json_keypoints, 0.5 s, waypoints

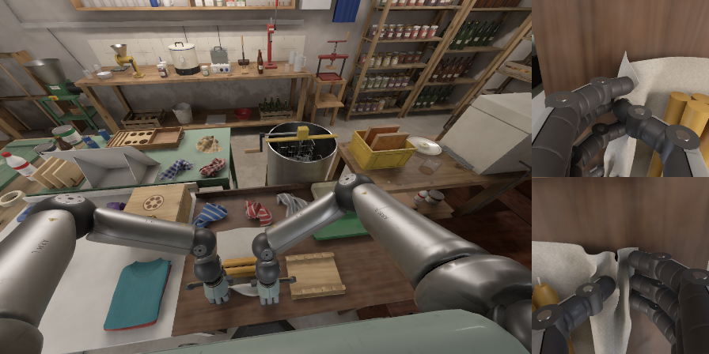R 283 -34 17, -6 -1 -100, -100 -1 6, 13, tips 0 -14 143, 23 16 146, 0 17 146, -23 15 146. L 293 136 48, -8 0 -100, 100 0 -8, 0, tips 0 2 142, 23 2 143, 0 -13 148, -23 2 142. Base. Camera 134 -8 816, 68 -8 -73, -11 -99 0
{"right": {"points": [289.9, -32.5, 136.9, 299.2, -33.9, 16.1, 266.5, -34.3, 18.0], "thumb": [0.0, -13.8, 142.9], "index": [23.0, 15.8, 146.2], "middle": [0.0, 16.7, 146.3], "ring": [-23.0, 15.1, 146.2]}, "left": {"points": [302.3, 136.4, 167.7, 302.5, 136.4, 47.3, 282.6, 136.3, 48.9], "thumb": [0.0, 2.1, 141.6], "index": [23.0, 1.7, 142.8], "middle": [0.0, -13.0, 148.1], "ring": [-23.0, 2.3, 142.5]}, "base": [0.0, 0.0, 0.000]}

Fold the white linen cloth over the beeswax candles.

{"right": {"points": [293.5, -32.5, 134.0, 296.4, -34.1, 13.6, 276.4, -34.3, 14.8], "thumb": [0.0, -6.2, 141.6], "index": [23.0, 9.0, 145.1], "middle": [0.0, 9.8, 145.2], "ring": [-23.0, 8.7, 145.2]}, "left": {"points": [302.5, 136.5, 167.4, 302.6, 136.4, 47.0, 282.7, 136.4, 48.6], "thumb": [0.0, -8.4, 135.5], "index": [23.0, 1.5, 142.8], "middle": [0.0, 3.3, 141.9], "ring": [-23.0, 1.9, 142.0]}, "base": [0.1, 0.0, 0.000]}
